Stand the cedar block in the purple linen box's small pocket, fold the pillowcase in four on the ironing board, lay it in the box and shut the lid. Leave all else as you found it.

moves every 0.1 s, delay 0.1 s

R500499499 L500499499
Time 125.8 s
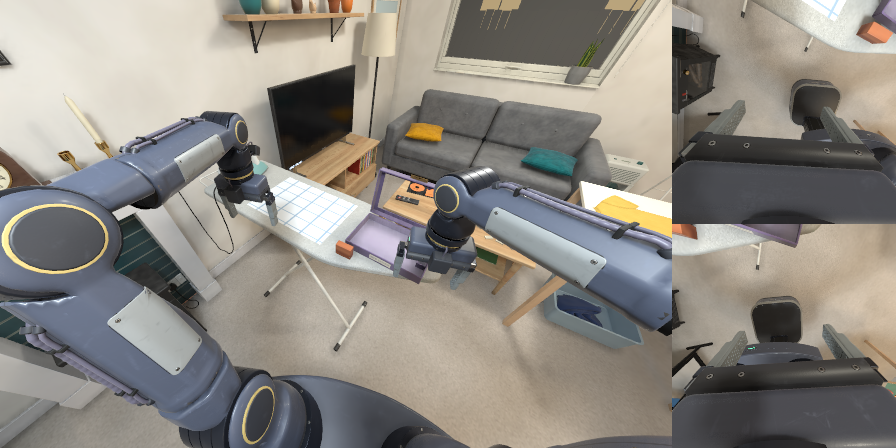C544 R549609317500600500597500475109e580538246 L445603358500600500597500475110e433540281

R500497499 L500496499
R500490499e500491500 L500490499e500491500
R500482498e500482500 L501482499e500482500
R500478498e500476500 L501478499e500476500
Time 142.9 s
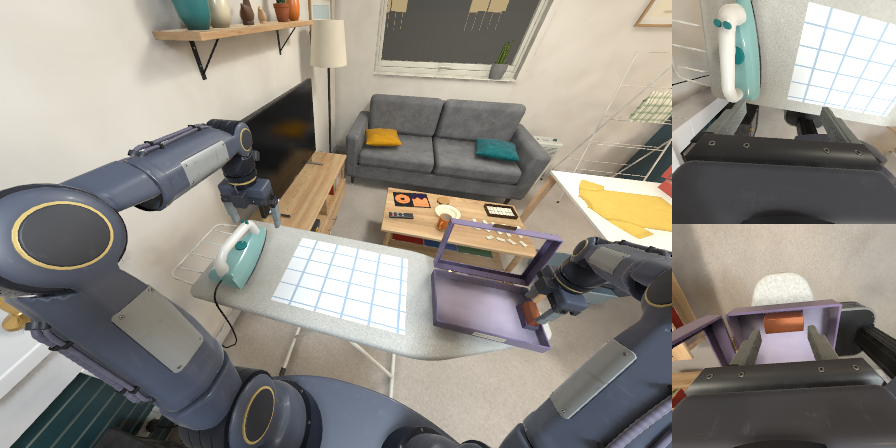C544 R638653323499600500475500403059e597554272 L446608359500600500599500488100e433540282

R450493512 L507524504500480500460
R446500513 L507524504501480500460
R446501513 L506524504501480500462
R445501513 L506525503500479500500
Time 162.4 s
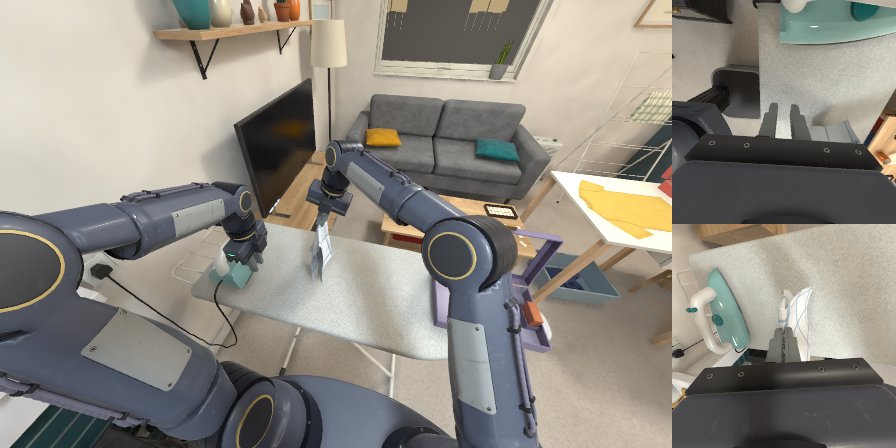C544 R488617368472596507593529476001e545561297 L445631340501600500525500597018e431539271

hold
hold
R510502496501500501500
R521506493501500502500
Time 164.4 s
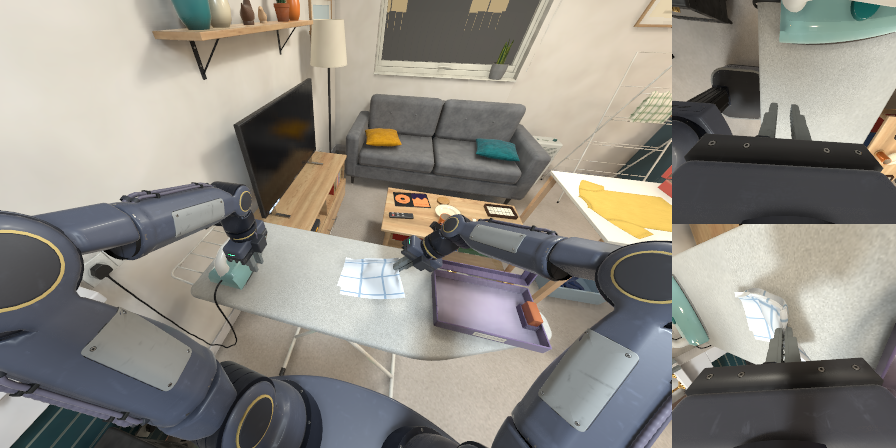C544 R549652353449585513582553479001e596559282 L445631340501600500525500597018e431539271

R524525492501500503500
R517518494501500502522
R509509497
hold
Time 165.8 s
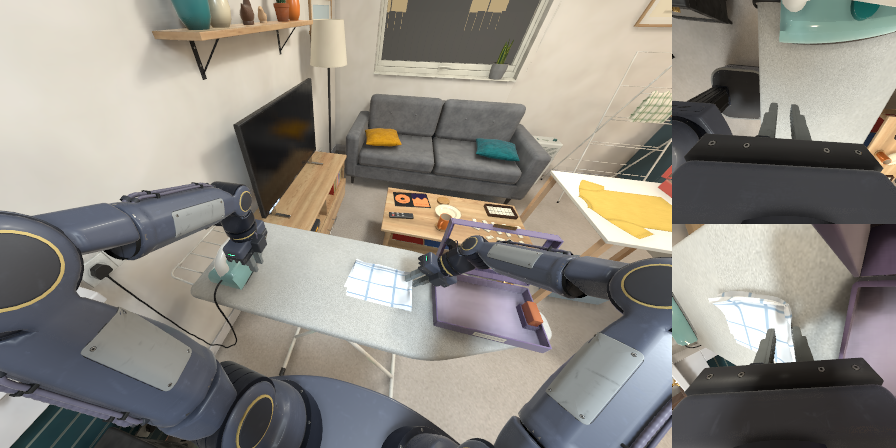C544 R561662349446583513581556479023e605566281 L445631340500600500525500597018e431539271

R506486483497500490500
R501491483498500491500
R499496485498500493500
R499499491499500496500
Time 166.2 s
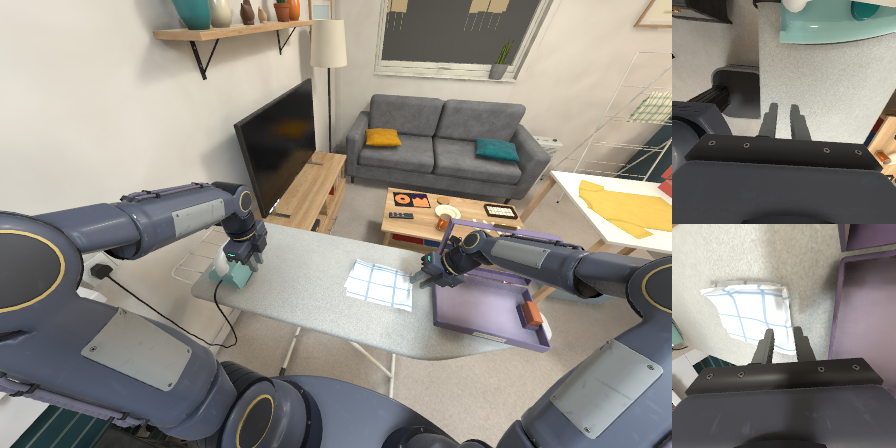C544 R563658343457589511587545478027e600558276 L445631340500600500525500597018e431539271

hold
R500500499
hold
hold
hold
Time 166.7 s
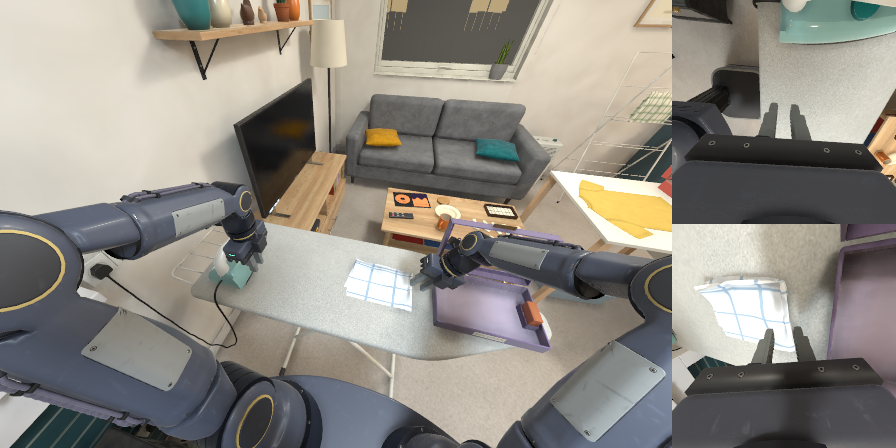C544 R563658342459590511588543477027e598556275 L445631340500600500525500597018e431539271

R499499499
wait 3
R498506501
R496512502500501499500
R495517502
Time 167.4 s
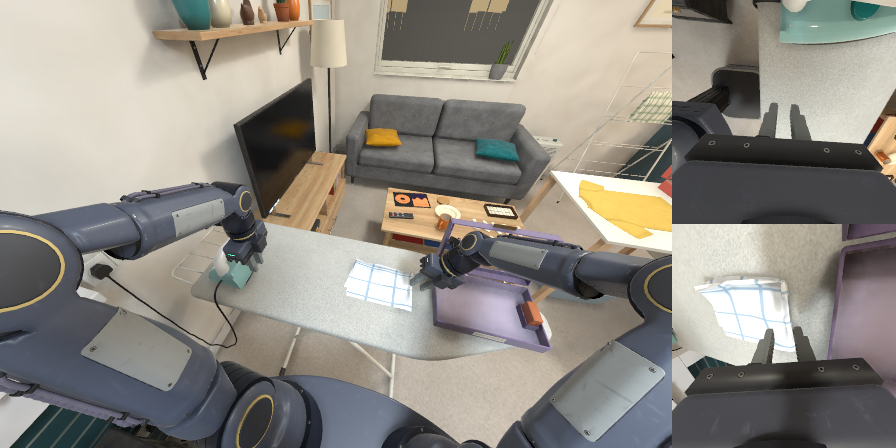C544 R562658342459590511588543477027e598556276 L445631340500600500525500597018e431539271

R494518502500501499500
R494517501
R495512501500500499500
R497506500
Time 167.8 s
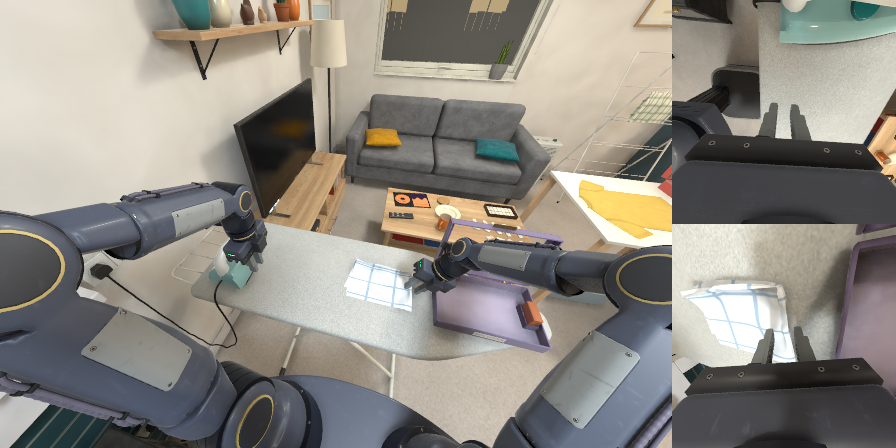C544 R560666343460591511588541476027e598560281 L445631340500600500525500597018e431539271

R499502499500500499500
R499501499
R499501499500500500472
hold
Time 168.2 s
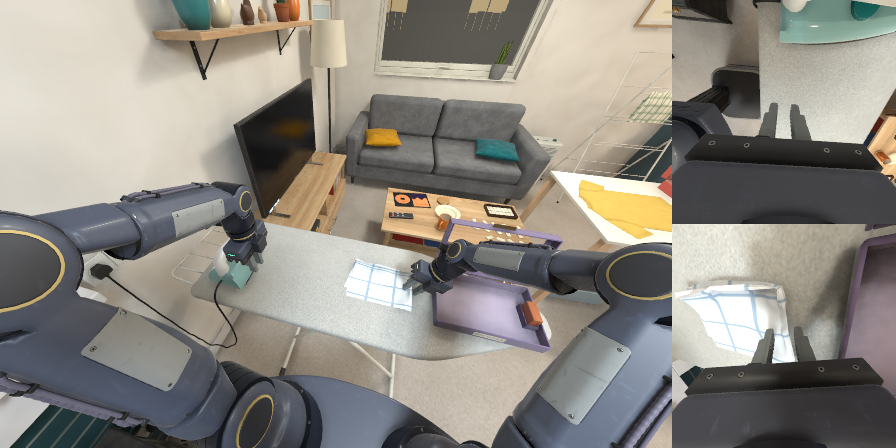C544 R559667344461592511588540476027e597560282 L445631340500600500525500597018e431539271

hold
hold
hold
hold
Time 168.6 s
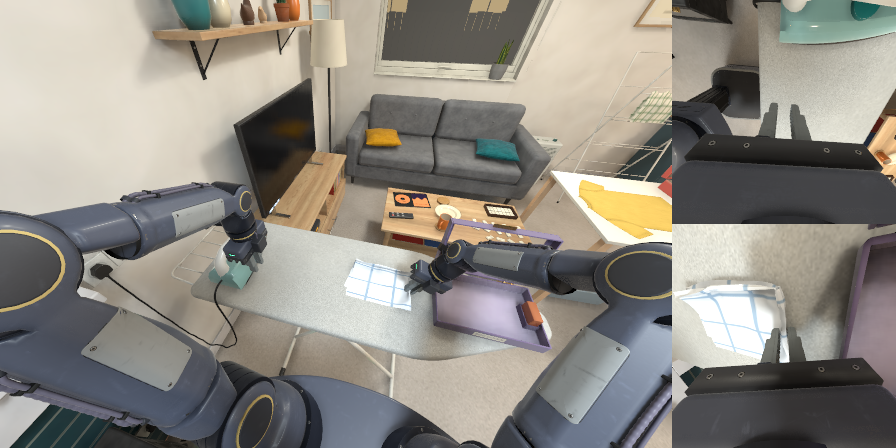C544 R559668344461592511588540476003e597560282 L445631340500600500525500597018e431539271

hold
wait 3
R501500499
hold
hold
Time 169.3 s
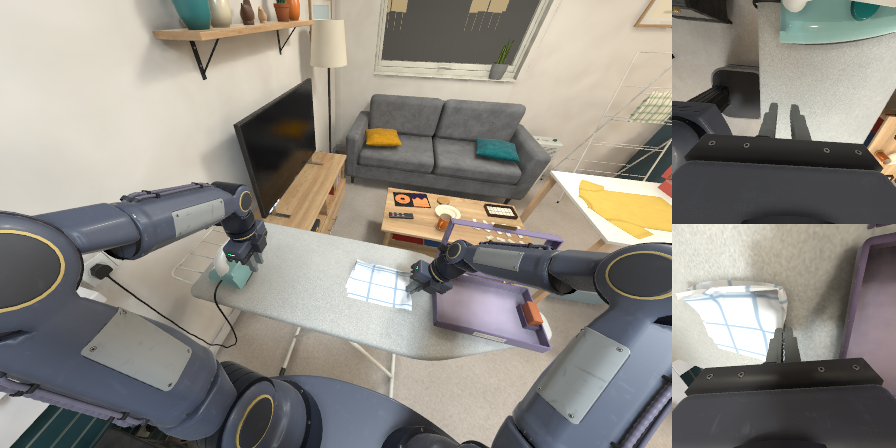C544 R559668344461591511588540476001e597560282 L445631340501600500525500597018e431539271

R500499499
hold
R501498499
R506491497500500501500
R513483495500500502500
R521474493501499503500
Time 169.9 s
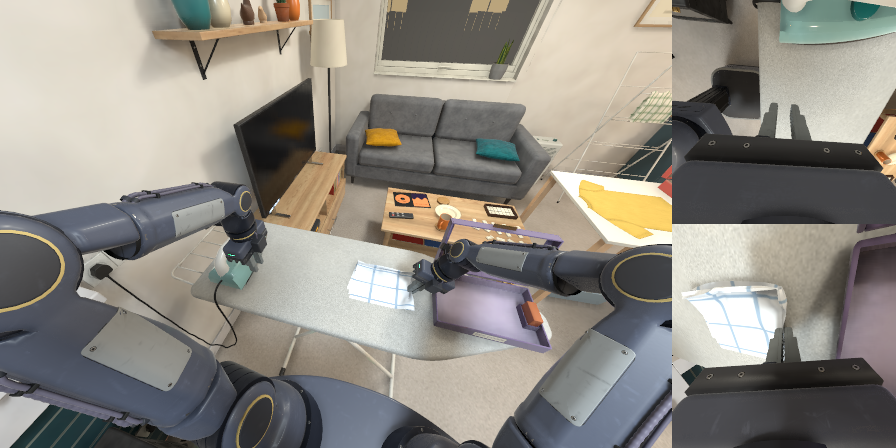C544 R561666343460591511588541476001e598560281 L445631340501600500525500597018e431539271

R527470492501499504500
R536472489
R542480487500499500500
R548490486499499498500
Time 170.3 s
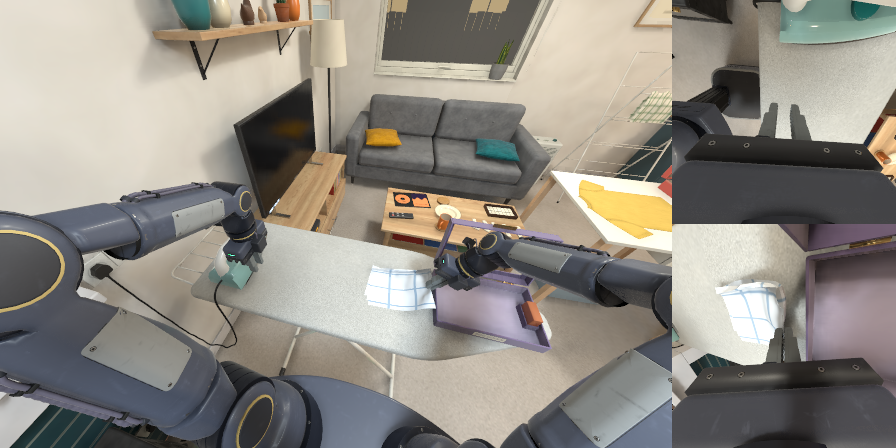C544 R574655340457589511587545477001e601556271 L445631340501600500525500597018e431539271

R551499485499500496500
R553503484499500495500
R551504484498500494500
R551505485498500493500
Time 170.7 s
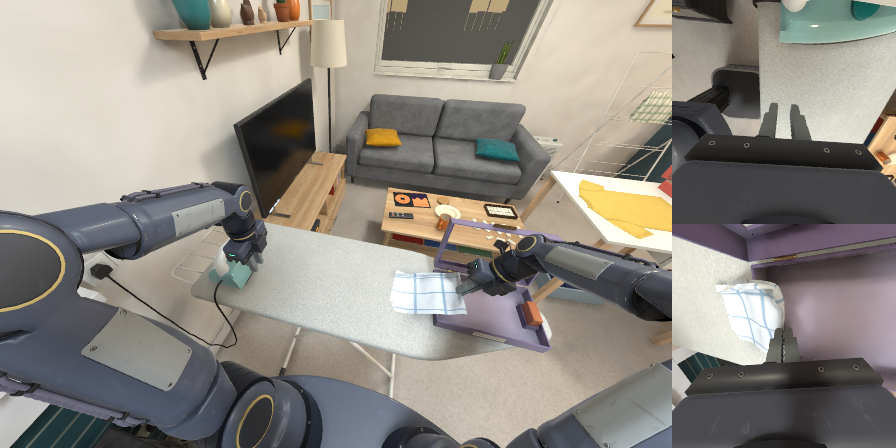C544 R595654334462592510589540477001e605556265 L445631340501600500525500597018e431539271

R549507485498500492500
R546510486498500491500
R543513487497500490500
R538515489497500490500
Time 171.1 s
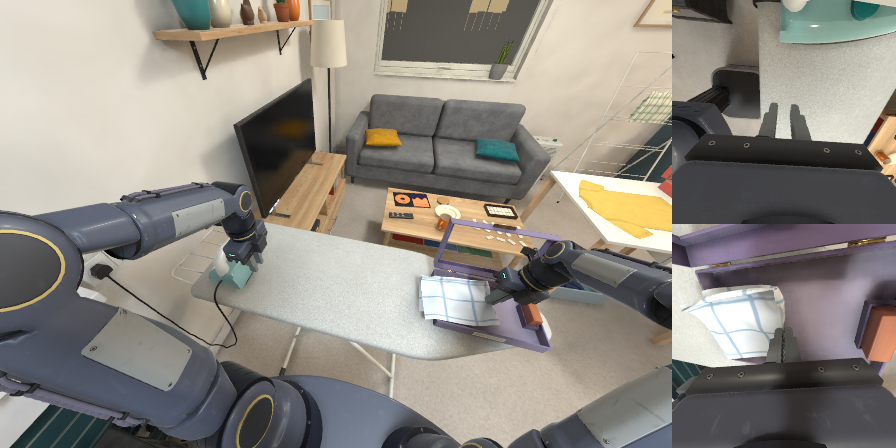C544 R614658329472596507593529476001e607557264 L445631340500600500525500597018e431539271

R535517490497500489500
R528515492498500490500
R521512494498500492512
R513506496499500495500
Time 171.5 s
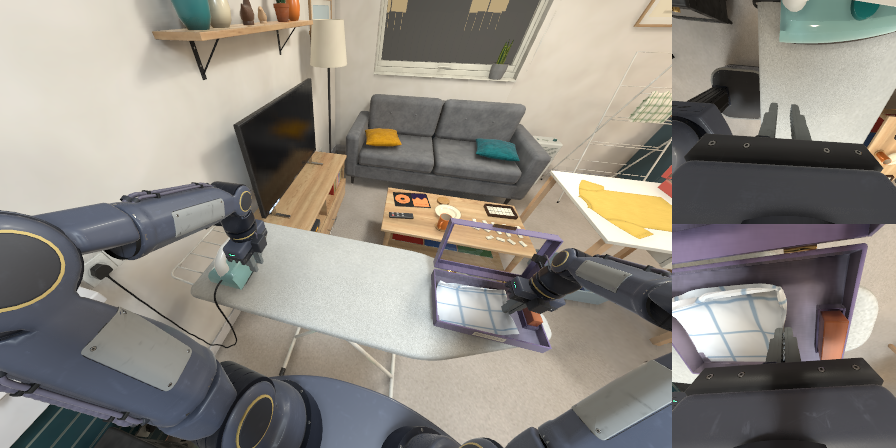C544 R628664326486599503596515476001e609560266 L445631340500600500525500597018e431539271

hold
hold
hold
hold
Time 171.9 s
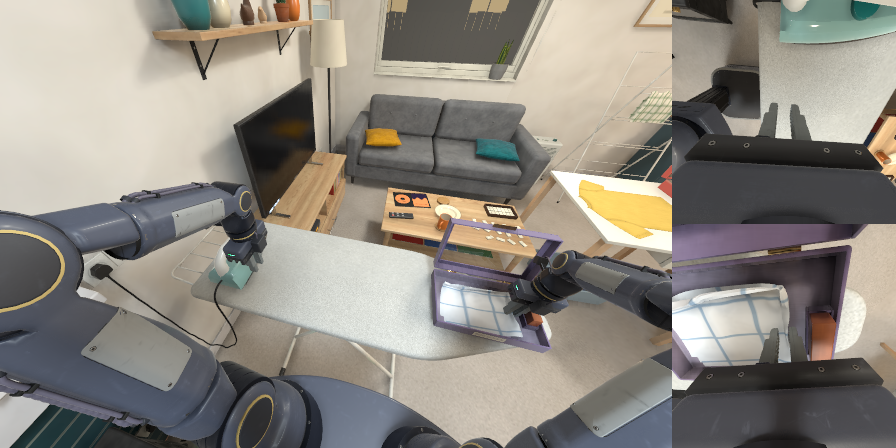C544 R630666325488599503596512476013e609560267 L445631340500600500525500597018e431539271

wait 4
R499499499
hold
hold
hold
R499489499500500499500
R499477499500500498540
R498461501499500496540
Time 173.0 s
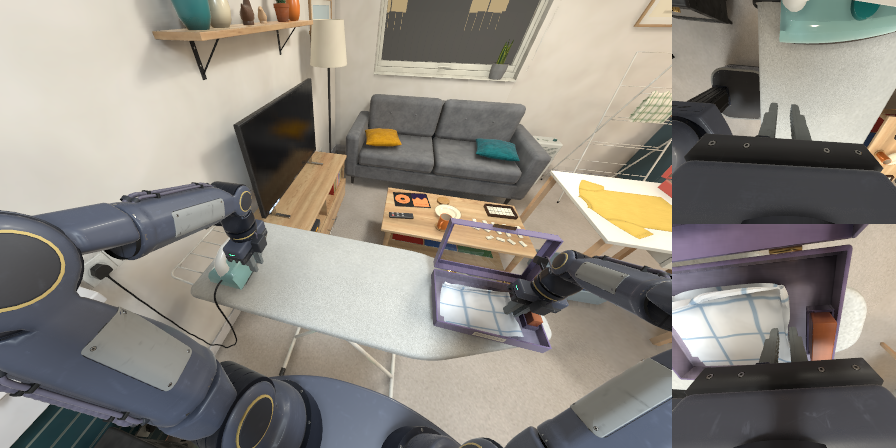C544 R630664325489599503596512475013e608560266 L445631340500600500525500597018e431539271

R497451503499500496540
R494444509499500496540
R492444513499500496540
R489444517499500497540
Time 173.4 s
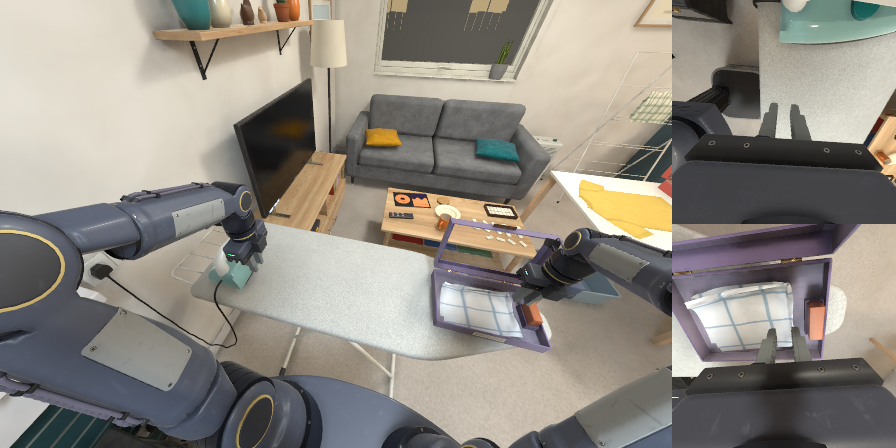C544 R629646327494600502597506475028e602552262 L445631340500600500525500597018e431539271

R489446518499500497536
R489447522500500497500e493498506
R489451526501500497500e495501512
R488457535503500498500
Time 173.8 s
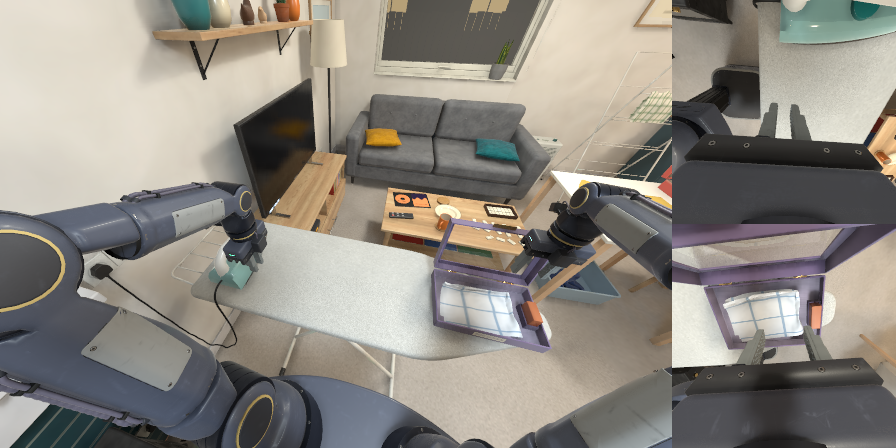C544 R625623335499600501597501475062e598549262 L445631340500600500525500597018e431539271

R487464544504500498500
R490476548505500498500
R495486548504500499500
R500495539503500499500
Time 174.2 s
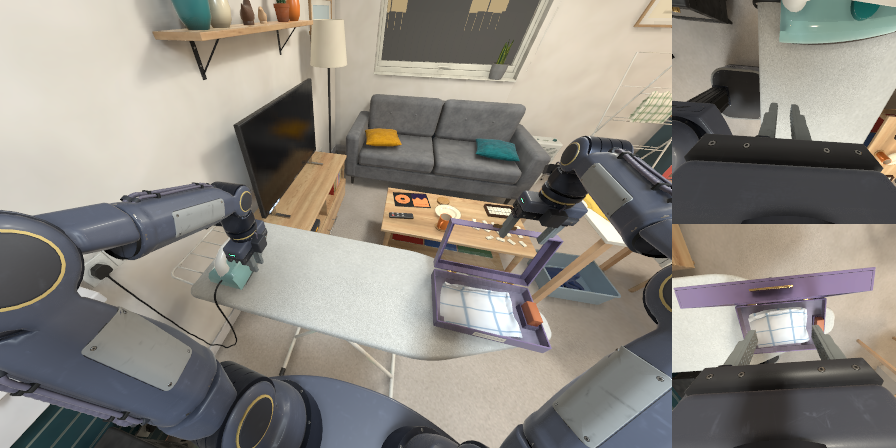C544 R620609351502600506597500475078e595553273 L445631340500600500525500597018e431539271

R504503526
R504503513
hold
hold
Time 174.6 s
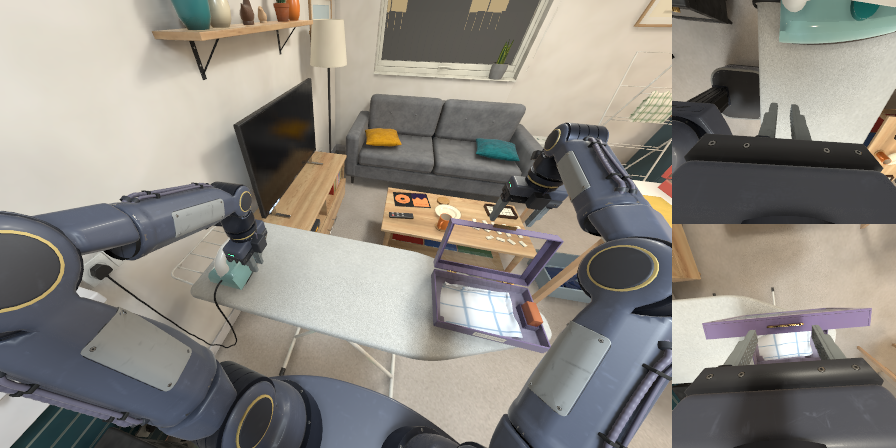C544 R620608364503600508597499475078e594561285 L445631340500600500525500597018e431539270

R499500499
R499501499500500500497
R500506498
R500512497
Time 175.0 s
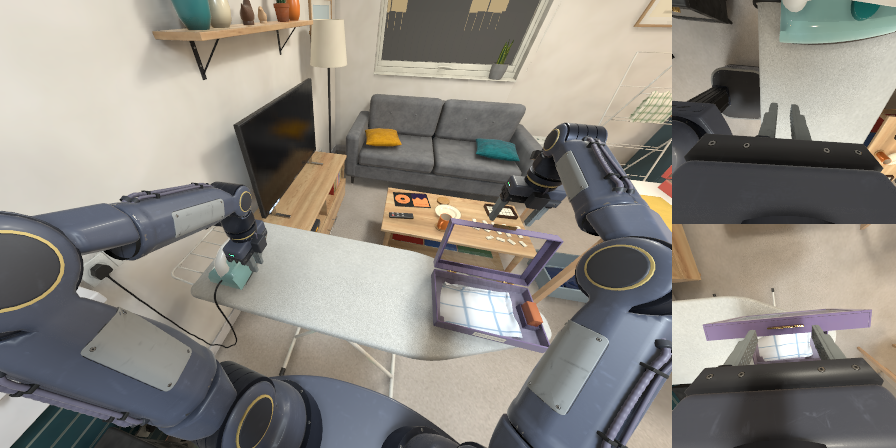C544 R620608364503600508597499475078e594561285 L445631340500600500525500597018e431539271

R500515496
R499513496
R499508497
hold
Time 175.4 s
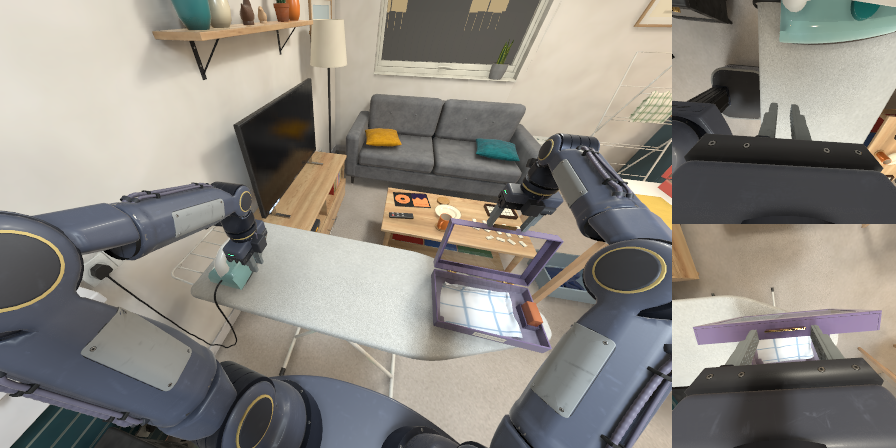C544 R620614363503600508597499475075e595560284 L445631340500600500525500597018e431539271

hold
R500499499501500501481
hold
R500500499500500500500
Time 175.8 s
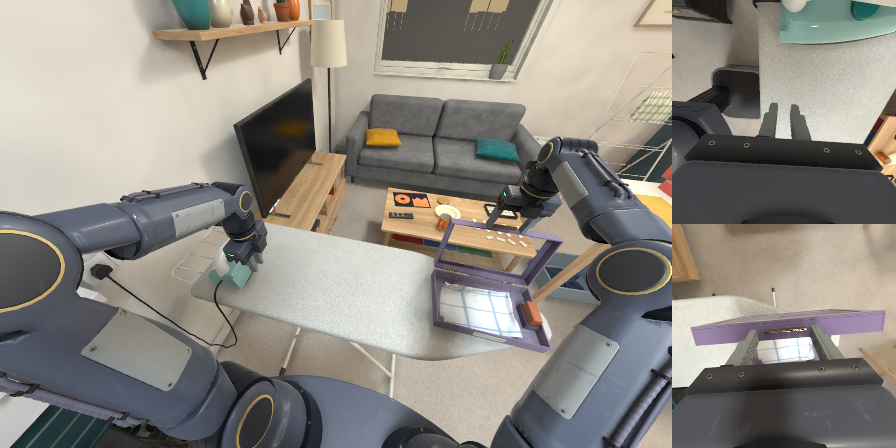C544 R620615363502600509597500475075e595560283 L445631340500600500525500597018e431539271

R500500499
hold
hold
hold
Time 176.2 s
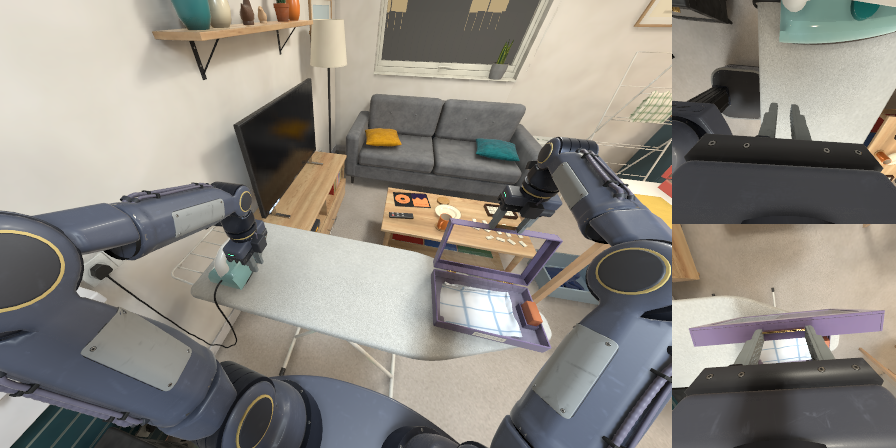C544 R620615363502600508597500475059e595560283 L445631340500600500525500597018e431539271

hold
R499499498500499500496
hold
R498498494
R496497486501500500500
R493496474501500500505
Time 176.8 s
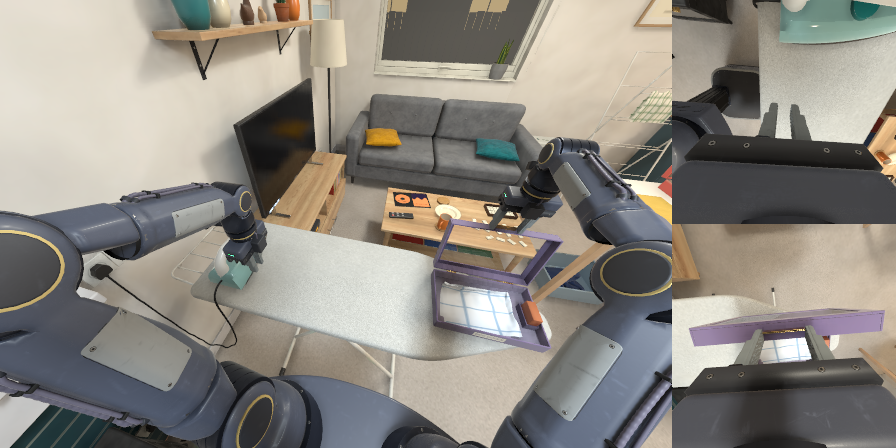C544 R620615362502600509597500475059e595559282 L445631340500600500525500597018e431539271

R490496462502500500500
R488500454502500499500
R487504450502500499500
R486510450502500500500
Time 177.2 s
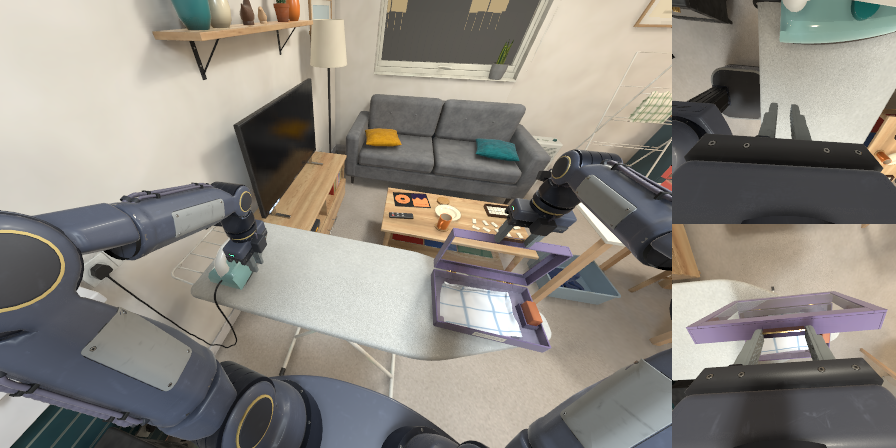C544 R616614347503599513597500475059e594549266 L445631340500600500525500597018e431539271

R487515451502500500500
R487520454501500499500
R488525456501500499500
R488530459502500499500
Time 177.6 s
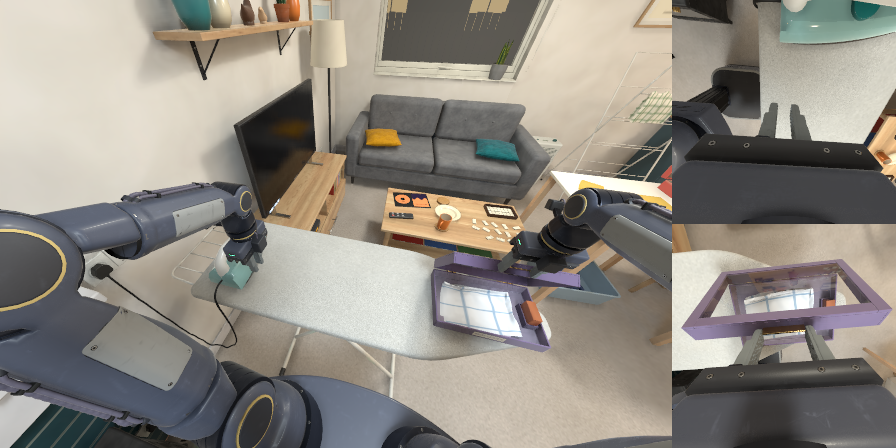C544 R612620328504598517597500475059e591542247 L445631341500600500525500597018e431539271

R489534462502500499500
R490538466502500499500
R492540471501499499500
R494539476501499499500
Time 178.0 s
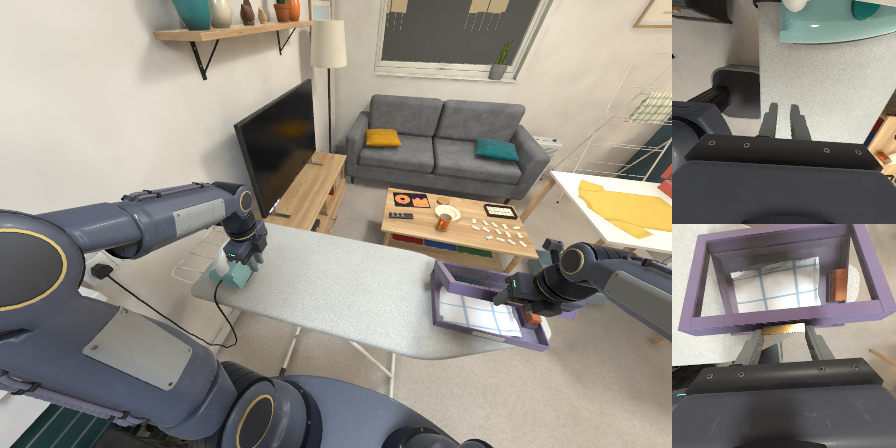C544 R608635313505598521597501475059e587540235 L445631341500600500525500597018e431539272

R495535482501500499500
R497529487501500499500
R498524491501500500500
R498521494
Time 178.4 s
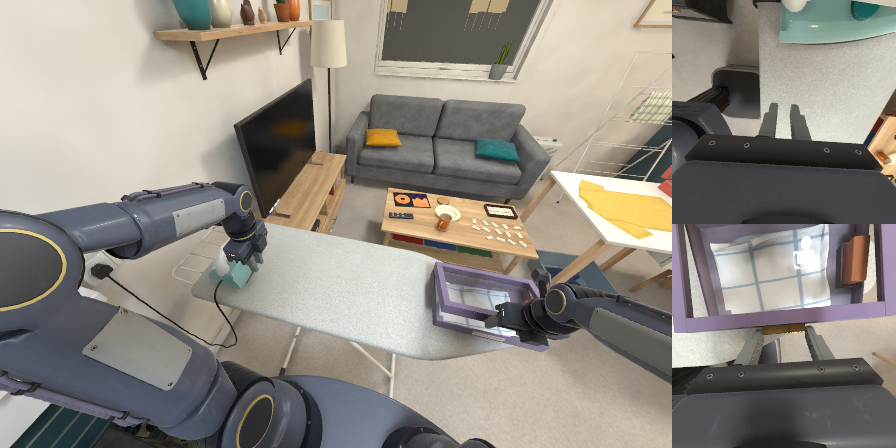C544 R606649306506597524597500476059e587540236 L445631341500600500525500597018e431539271

R499519495500500500500
R499517496500500500500
R499515497
R499511497500500500516
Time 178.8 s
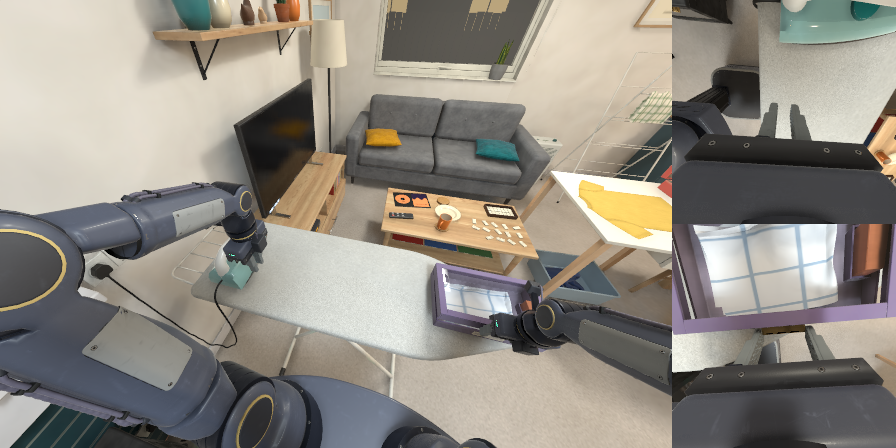C544 R606657305506597525597500476059e590541240 L445631341500600500525500597018e431539271

R500505498
hold
hold
hold
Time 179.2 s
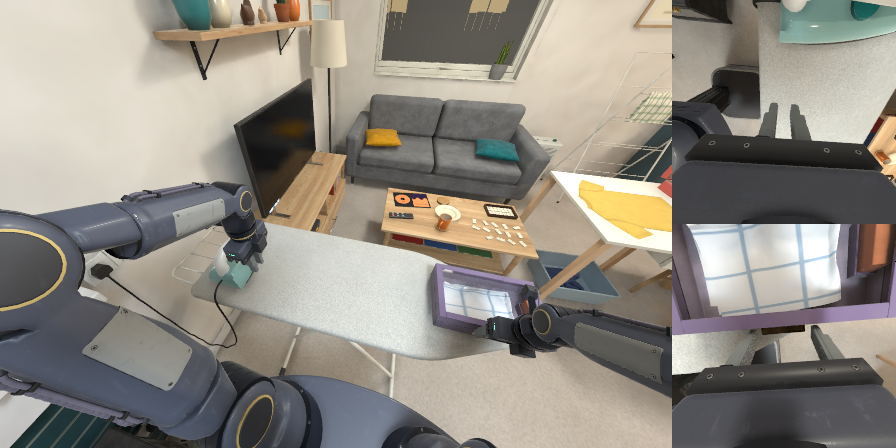C544 R606659305506597525597500476075e591541242 L445631341500600500525500597018e431539271

hold
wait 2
R498491494
R496482487
R494470479496500501500
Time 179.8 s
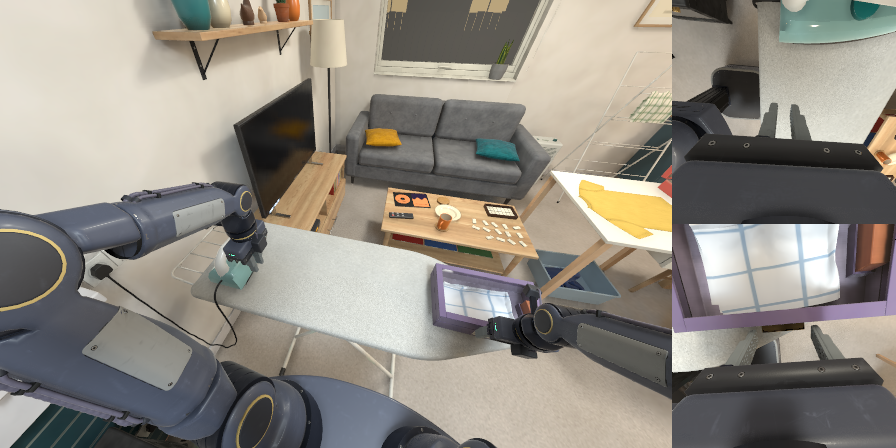C544 R605657303506597525597500476075e590541240 L445631341500600500525500597018e431539271

R493462473491500502500
R492461472487500504500
R492465472485500505500
R494473478487500504500
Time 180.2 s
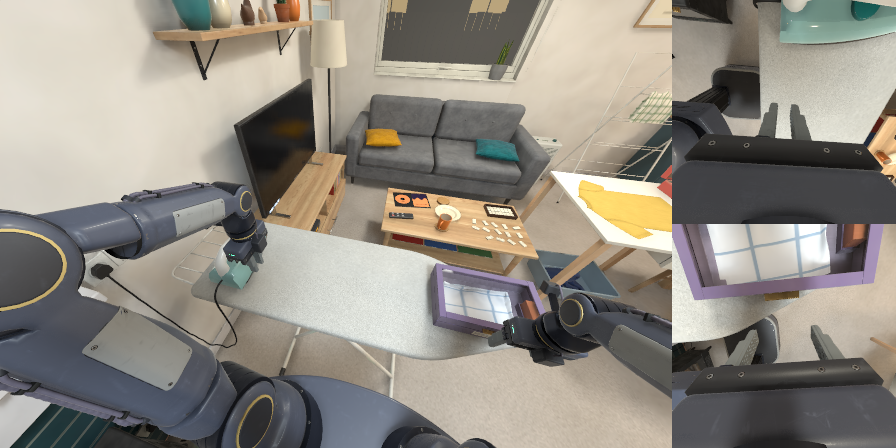C544 R603643293503599512597500476075e582539227 L445631341500600500525500597018e431539272

R496481484490500502500
R498490491494500501500
hold
hold
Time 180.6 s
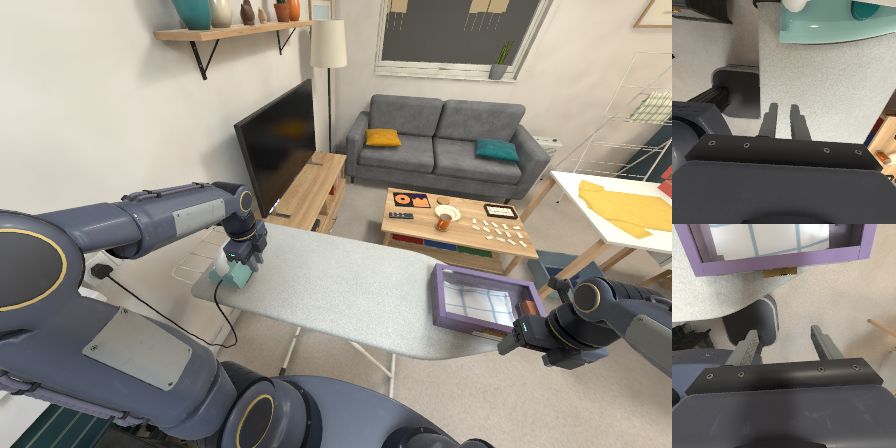C544 R601636287500600500597500476075e580538223 L445631341500600500525500597018e431539271

hold
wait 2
R500500500
hold
hold
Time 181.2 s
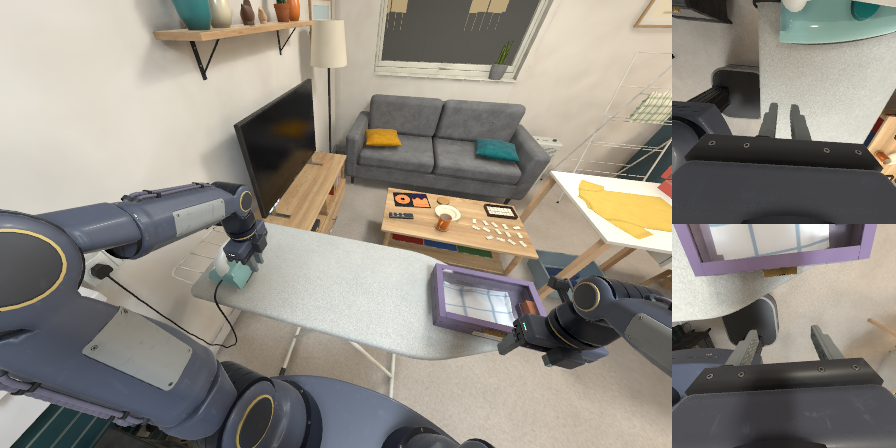C544 R601636288500600500597500476075e580538223 L445631341500600500525500597018e431539271

R500500499
hold
hold
hold
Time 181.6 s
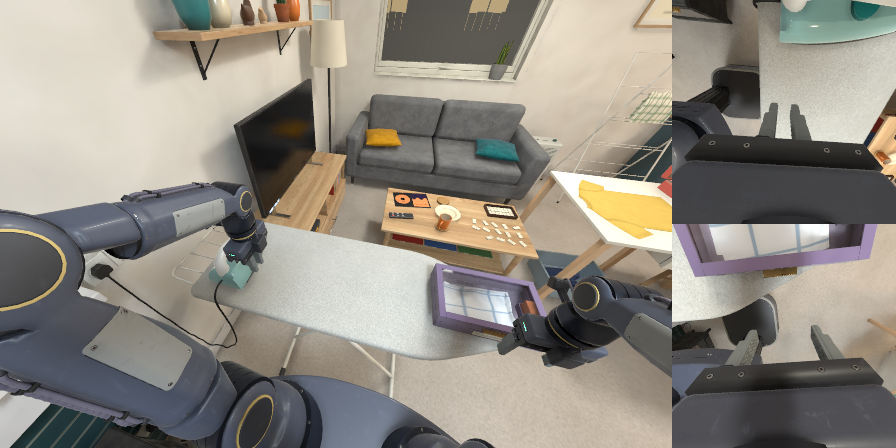C544 R601636288500600500597500476075e580538223 L445631341500600500525500597018e431539271

hold
hold
hold
hold
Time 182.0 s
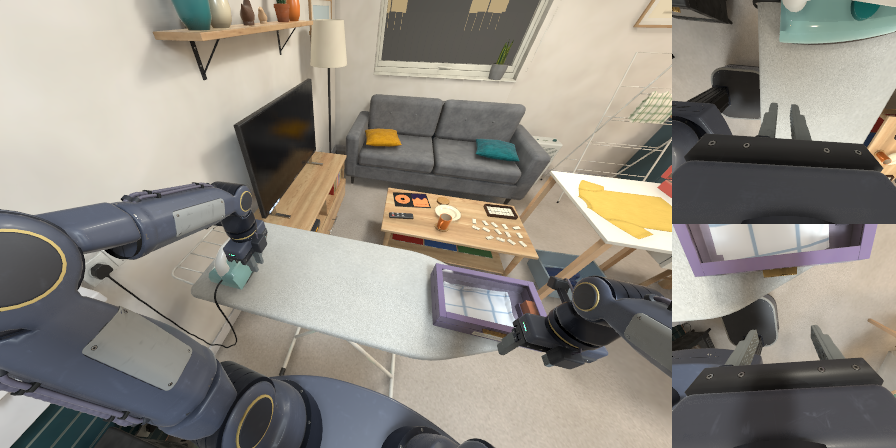C544 R601636288500600500597500476075e580538223 L445631341500600500525500597018e431539271

done
